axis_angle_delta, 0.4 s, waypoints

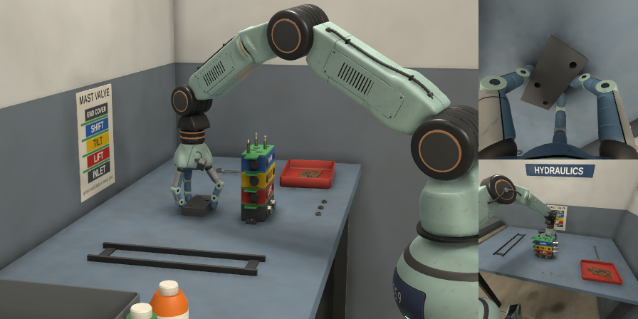R 395 -454 20, 0 0 -100, 92 -40 0, 49, tips 0 -49 147, 18 17 143, -18 17 143. Base. Camera 583 1232 505, -17 -96 -22, -98 17 0

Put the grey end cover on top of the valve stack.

position: -0.5 0.3 8.0; gripper: 3.4; thumb: 0.0 3.1 -0.7; index: -0.4 -2.1 -0.6; middle: 0.3 -2.1 -0.6
base: 0.0 0.0 0.0
